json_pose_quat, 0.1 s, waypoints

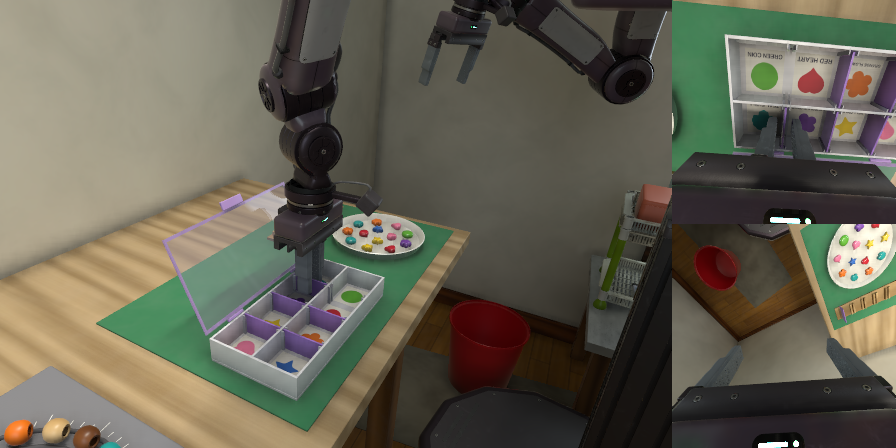R 377 -73 1066, 26 -4 -97, 25 97 2, 110. L 344 389 812, 0 -1 -100, -15 99 -1, 18. Camera -19 819 1169, 54 -73 -42, -79 -61 3
{"right": {"position": [0.377, -0.073, 1.066], "rotation": [0.132, 0.129, 0.983, -0.005], "gripper": 0.110}, "left": {"position": [0.344, 0.389, 0.812], "rotation": [0.000, -0.073, 0.997, -0.003], "gripper": 0.018}}

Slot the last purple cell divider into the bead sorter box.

{"right": {"position": [0.377, -0.073, 1.065]}, "left": {"position": [0.344, 0.389, 0.814], "rotation": [0.007, -0.073, 0.997, -0.001]}}
